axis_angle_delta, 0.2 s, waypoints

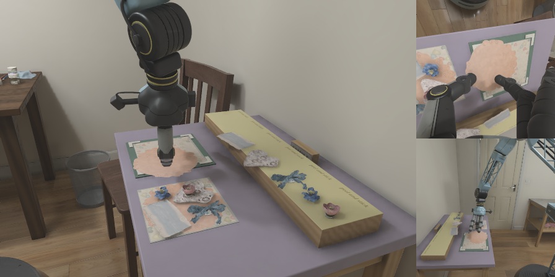R 677 -8 61, -2 30 -95, -4 95 30, 39, tips 0 -32 176, 30 123 159, 0 30 178, -30 125 157. Base. Camera 708 -638 373, 10 90 -42, 99 -10 1

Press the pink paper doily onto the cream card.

position: -0.5 -1.8 -1.3; rotation: 0.80 0.07 -0.60 3.4; gripper: 3.9; thumb: 0.0 0.0 0.0; index: 0.0 0.3 -0.2; middle: 0.0 0.0 0.0; ring: 0.0 0.0 0.0
base: 0.0 0.0 0.0
